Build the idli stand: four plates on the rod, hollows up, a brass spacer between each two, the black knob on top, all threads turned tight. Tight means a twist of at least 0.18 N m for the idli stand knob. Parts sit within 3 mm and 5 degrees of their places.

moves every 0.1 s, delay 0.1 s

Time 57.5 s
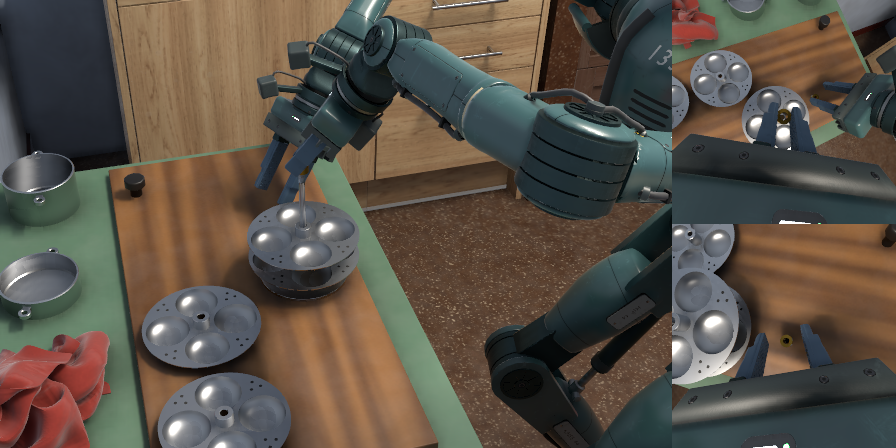C537 R477696523456582464436500577044e540621600 L488666493447583519535500594017e551612416

L500510500
L500510500
L500510500
L500512500
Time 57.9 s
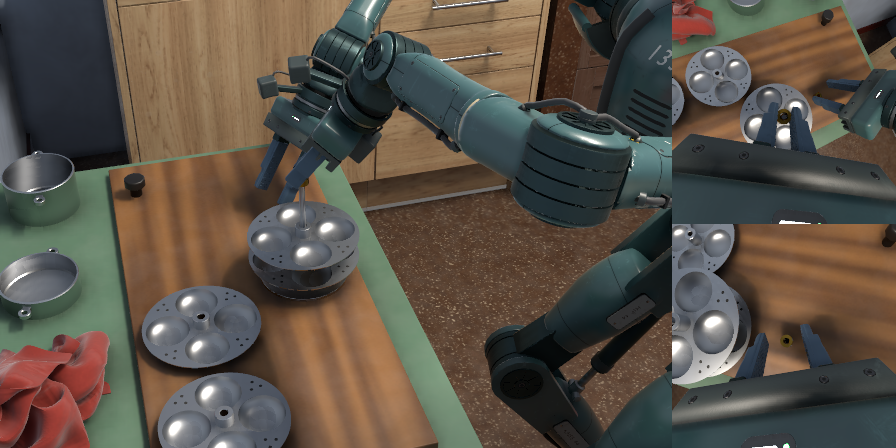C537 R477696523456582464436500577044e540621600 L489670493447582519535500594017e551614416

L500517500
L500523500e497508501
Re500497498 L500527500e496509502
L500527499
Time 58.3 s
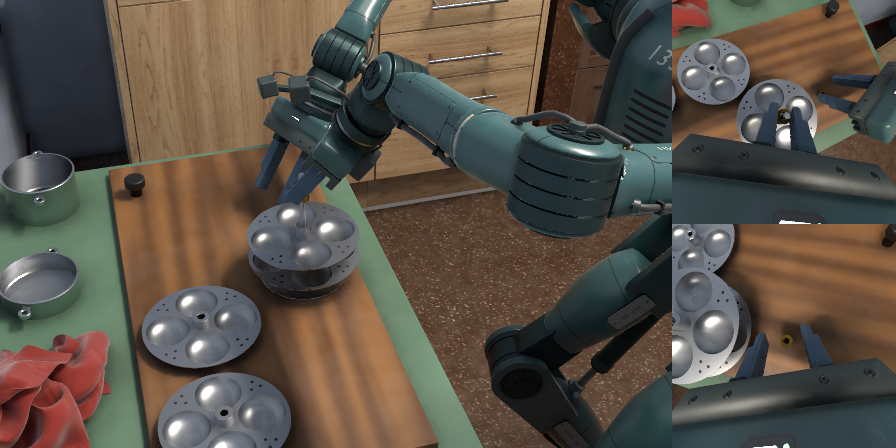C537 R477696523456582464436500577044e540621600 L489678493447582519535500594017e549617416

L500521499
L500513499
hold
hold
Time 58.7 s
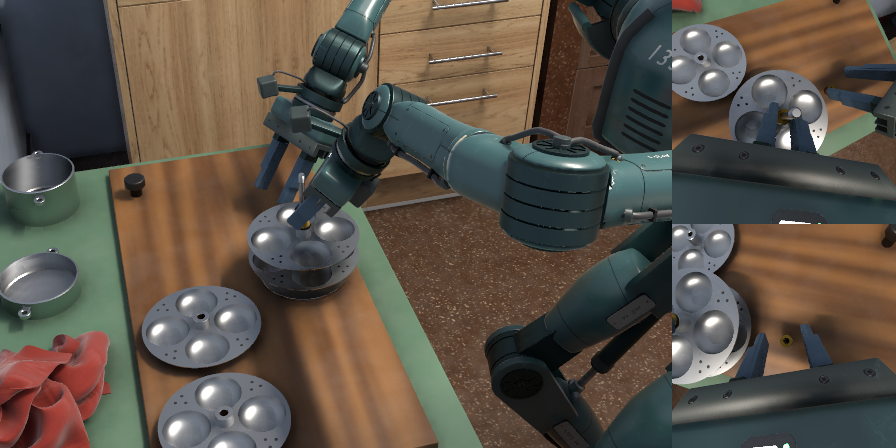C537 R477696523456582464436500577044e540620599 L489687493447583519535500594017e548621417

L499501500499500500500
hold
hold
L500501499500500500527
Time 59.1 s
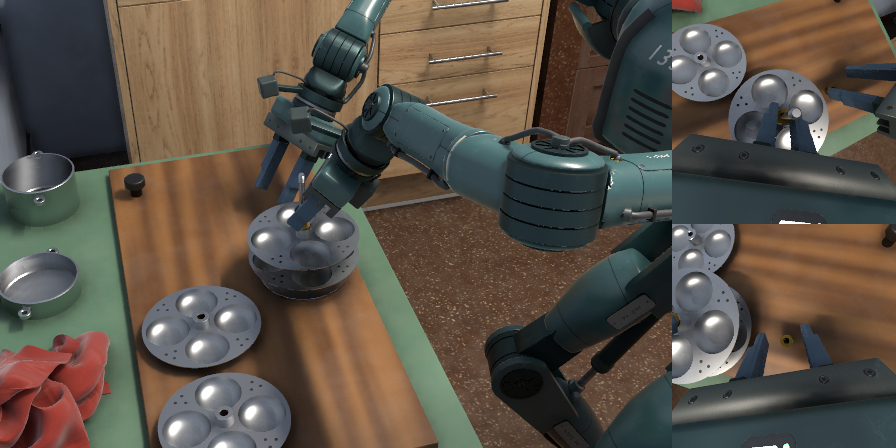C537 R478696523456582464436500577044e540620599 L489687493447583519535501594017e548621417

hold
hold
L500499501
hold
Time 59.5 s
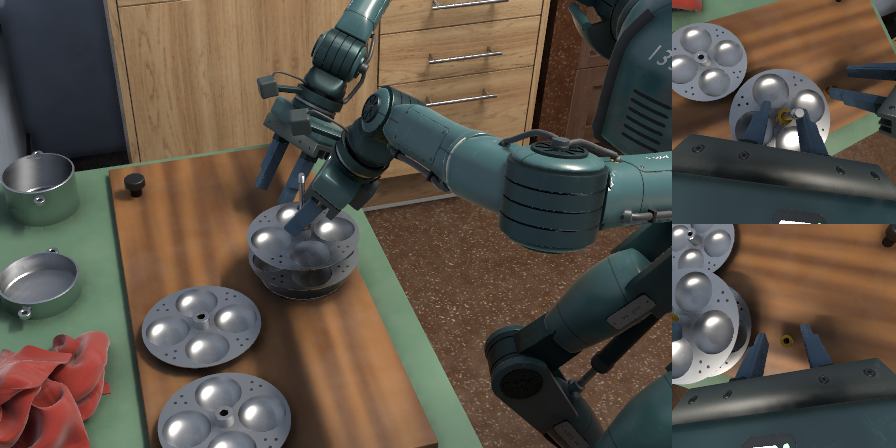C537 R477696523456582464436500577044e540620599 L489687493447583519535501594040e548621417

hold
L500499500
L503495499
L507490497
L511483492
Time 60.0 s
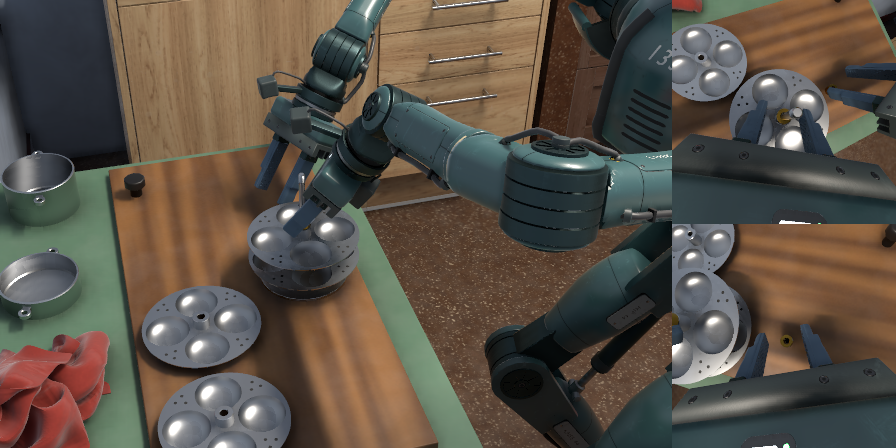C537 R477696523456582464436500577044e540620599 L489686493447583519535501594044e548621417

L512480486
L506487476
L497498467e516499476
L484506461
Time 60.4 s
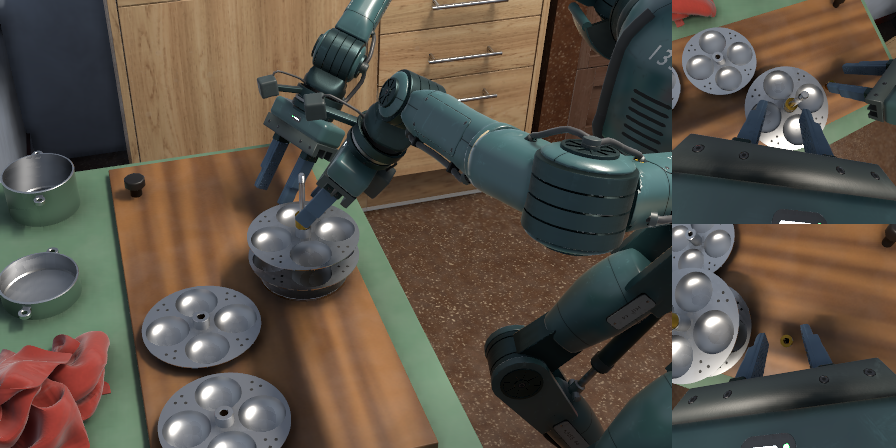C537 R477696523456582464436500577044e540620599 L493679487447582519535501594044e553618410

L474510462
L466512469
L459512477
L455512484
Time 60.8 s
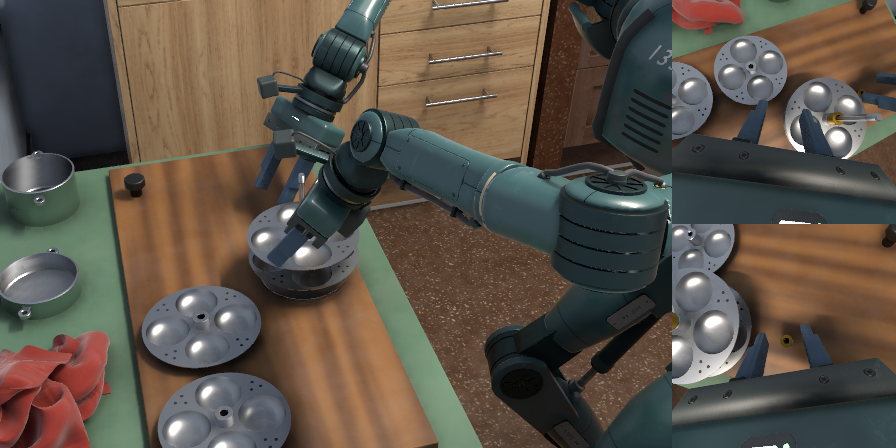C537 R477696523456582464436500577044e540620599 L483683471447583519535500594044e557621403

L454514488
L458517490e484515520
L465520491e486516519
L478518494e491513513
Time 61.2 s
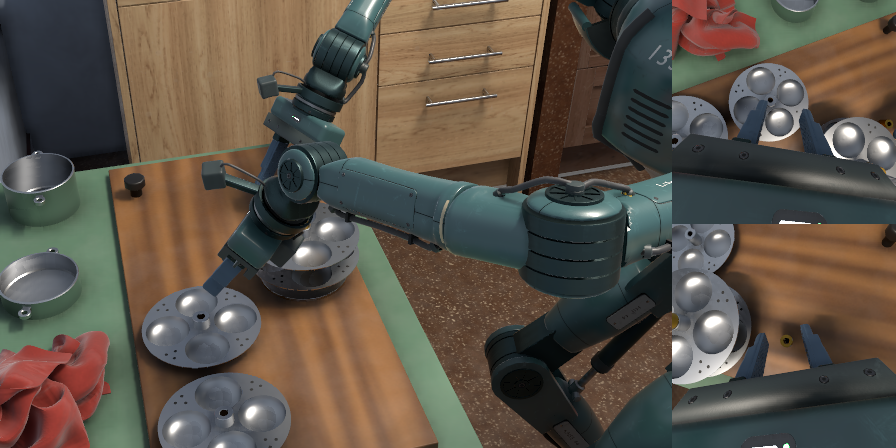C537 R477696523456582464436500577044e540620599 L464689465447583519535501594044e551628410

L489514498
L496507500
hold
hold
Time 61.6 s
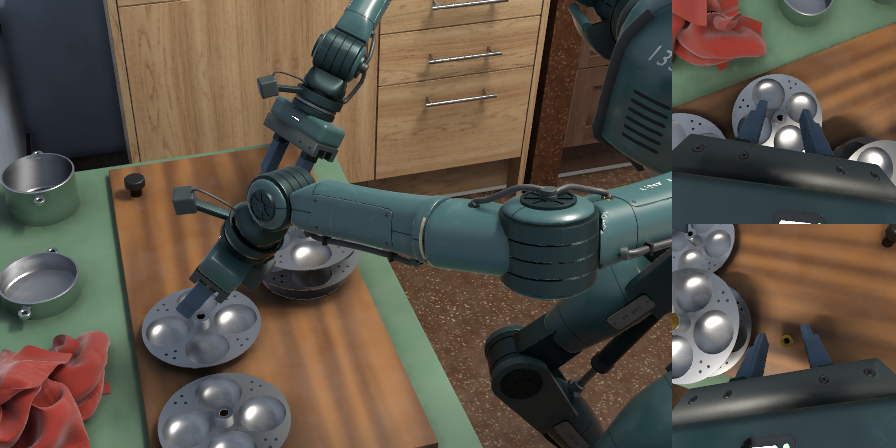C537 R477696523456582464436500577044e540620599 L458695464447583519535501594044e548632414

hold
L501505499
L501510498
L500515499
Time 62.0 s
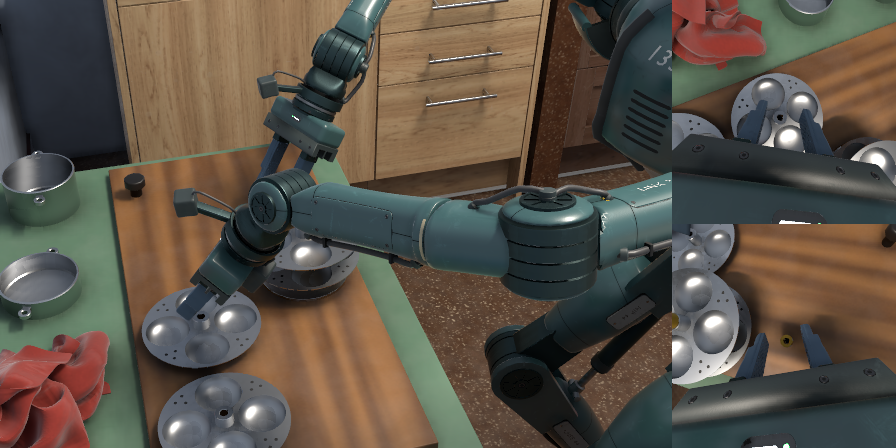C537 R477696523456582464436500577044e540620599 L458697464447583519535501594044e548632414

L500515499
L500515500
L500511500
L500506500
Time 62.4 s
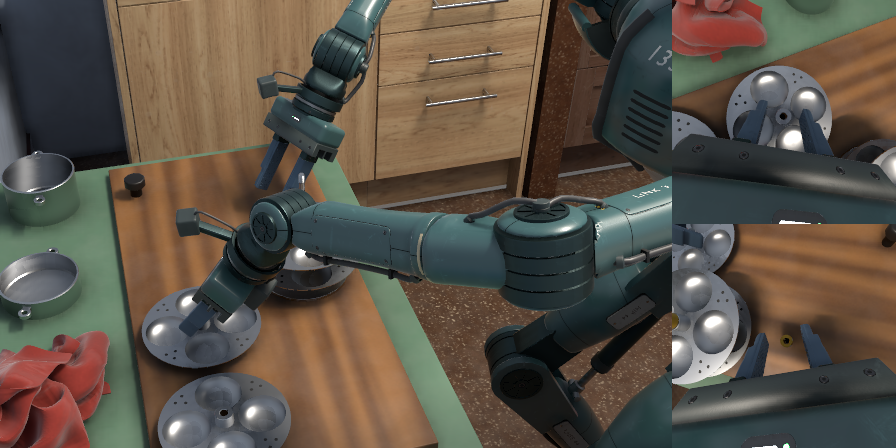C537 R477696523456582464436500577044e540620599 L458703463447583519535501594044e548636414

hold
hold
L500500500500500500460
L500500500500500500460
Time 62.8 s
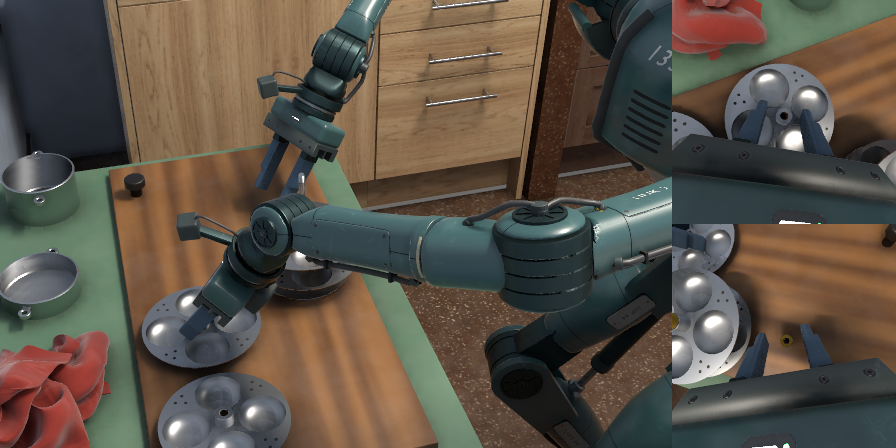C537 R477696523456582464436500577044e540620599 L458704463447582519535501594044e548636414

L500500500500500500460
hold
hold
hold
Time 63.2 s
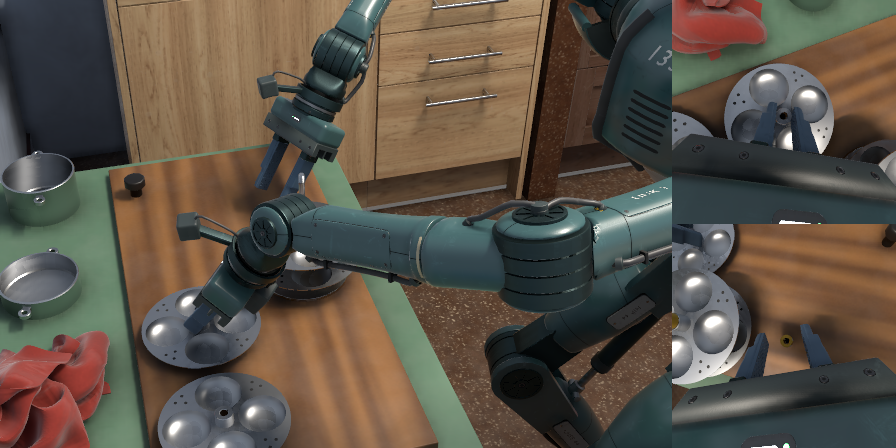C537 R477696523456582464436500577044e540620599 L458704463447582519535501594020e548636414

hold
L500496500
L500491500
L501483501
L502479501
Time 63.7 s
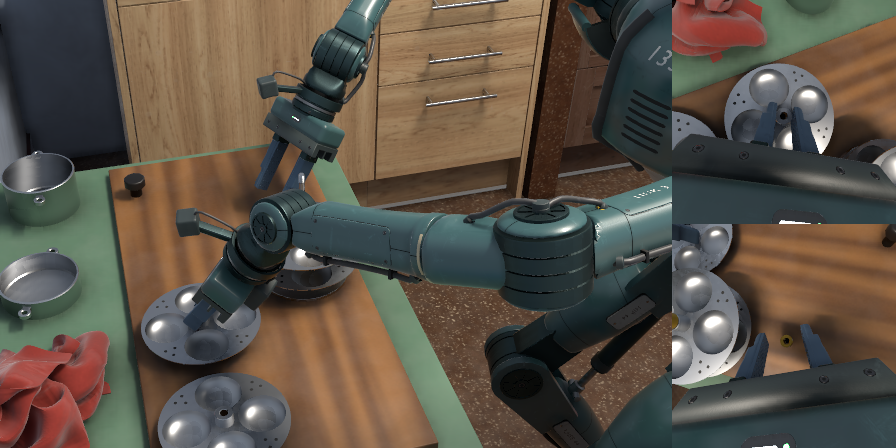C537 R477696523456582464436500577044e540620599 L458702463447583519535501594020e548636414

L501481501
L501487501
hold
hold
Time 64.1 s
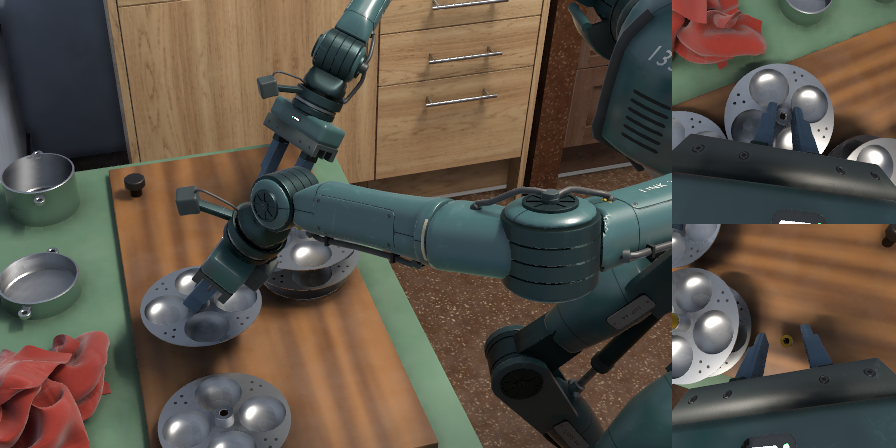C537 R477696523456582464436500577044e540620599 L458695464447582519535501594020e548632413

hold
L502494502
L504486504
L507473506
L509464509
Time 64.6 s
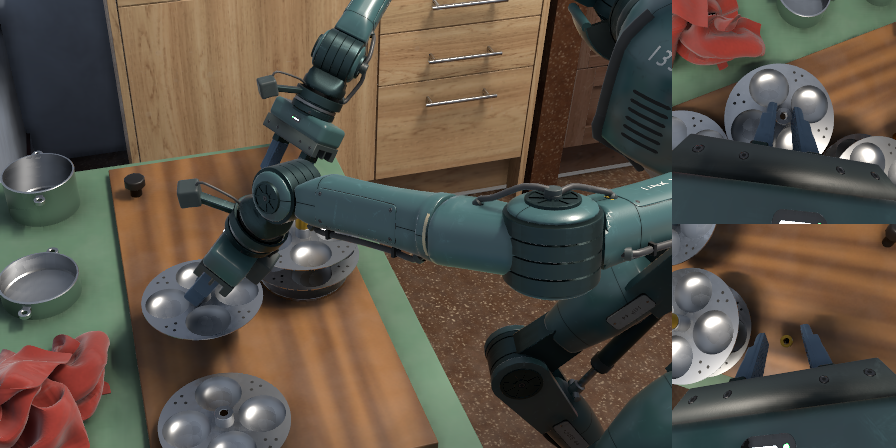C537 R477696523456582464436500577044e540620599 L459693464447582519535501594020e549631413

L511456511e505474499
L512453511500501500500
L514453513
L517456516
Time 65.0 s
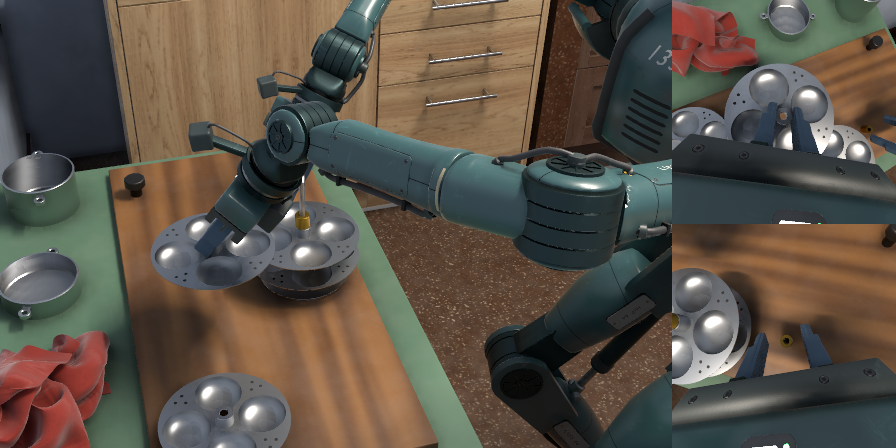C537 R477696523456582464436500577044e540620599 L464675469447582519535501594020e551621412

L523466523
L529478529
L533490534
L535497535
